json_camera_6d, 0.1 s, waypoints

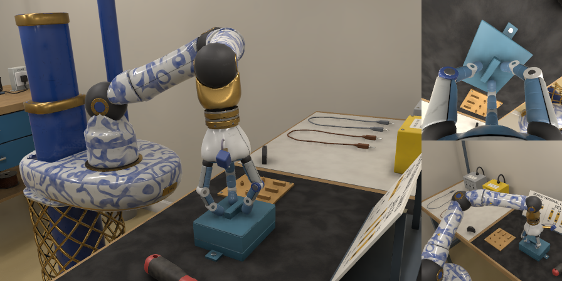R 40 116 731, 12 96 25, -83 -4 56, 37, tips 0 -28 147, 23 13 146, -22 13 146. Base. Camera 402, -5 -95 -31
{"arm": {"position": [0.040, 0.116, 0.731], "rotation": [-0.551, 0.278, -0.786, -0.825, -0.043, 0.563], "gripper": 0.037, "thumb": [0.000, -0.028, 0.147], "index": [0.023, 0.013, 0.146], "middle": [-0.022, 0.013, 0.146]}, "base": [0.000, 0.000, 0.000]}

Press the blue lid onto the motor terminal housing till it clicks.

{"arm": {"position": [0.037, 0.085, 0.721], "rotation": [-0.551, 0.278, -0.786, -0.825, -0.043, 0.563], "gripper": 0.039, "thumb": [0.000, -0.028, 0.147], "index": [0.023, 0.014, 0.146], "middle": [-0.023, 0.014, 0.147]}, "base": [0.000, 0.000, 0.000]}
